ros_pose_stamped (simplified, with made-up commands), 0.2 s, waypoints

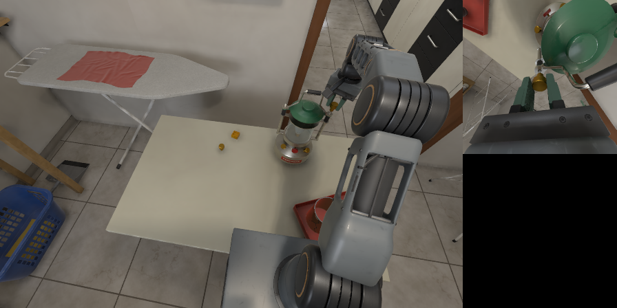R 616 -92 304, 0 0 -100, 52 85 0, 25. Base. Camera 11 177 812, 56 8 -83, 15 -99 0
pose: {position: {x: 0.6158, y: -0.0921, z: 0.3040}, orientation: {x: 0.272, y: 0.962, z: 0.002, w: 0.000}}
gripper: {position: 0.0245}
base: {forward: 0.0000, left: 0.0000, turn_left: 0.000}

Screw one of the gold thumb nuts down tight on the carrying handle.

pose: {position: {x: 0.6159, y: -0.0921, z: 0.2995}, orientation: {x: 0.272, y: 0.962, z: 0.002, w: 0.000}}
gripper: {position: 0.0000}
